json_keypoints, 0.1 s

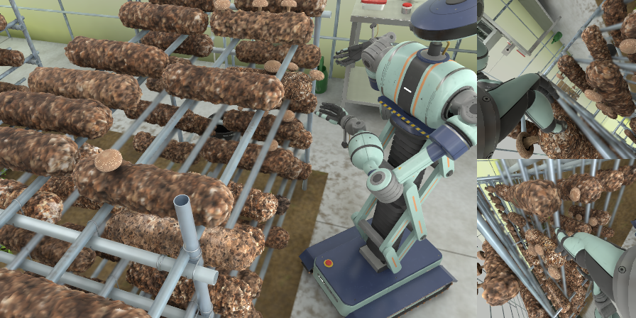R 32 -455 1198, 90 20 38, 43 -39 -82, 0, tips 56 103 75, 24 97 127, 4 100 125, -12 94 122. L 229 -329 1020, 57 -82 9, 76 56 32, 51, tips 15 -14 124, 21 -80 125, 4 -80 125, -12 -80 121. Camera 1103 816 2036, -28 -69 -67, -90 43 -6
{"right": {"points": [-76.6, -478.4, 1152.6, 27.7, -450.8, 1206.1, 36.2, -458.6, 1189.8], "thumb": [55.6, 103.2, 75.3], "index": [23.9, 97.3, 126.7], "middle": [3.8, 100.1, 124.7], "ring": [-12.4, 93.9, 122.0]}, "left": {"points": [160.5, -231.0, 1009.2, 255.6, -309.4, 1031.0, 201.6, -349.2, 1008.2], "thumb": [14.5, -14.1, 124.2], "index": [21.0, -80.0, 125.1], "middle": [4.2, -79.8, 125.4], "ring": [-12.4, -80.5, 121.4]}}

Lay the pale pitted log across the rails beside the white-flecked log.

{"right": {"points": [-76.6, -479.0, 1152.3, 27.7, -451.5, 1205.8, 36.2, -459.3, 1189.5], "index": [23.9, 97.7, 126.8], "middle": [3.8, 100.5, 124.7], "ring": [-11.7, 93.2, 122.0]}, "left": {"points": [159.7, -226.3, 1008.9, 254.3, -305.5, 1030.5, 199.6, -345.0, 1007.7], "thumb": [14.2, -14.1, 124.2], "index": [21.0, -79.6, 125.1], "middle": [4.2, -80.0, 125.5], "ring": [-12.3, -80.2, 121.1]}}
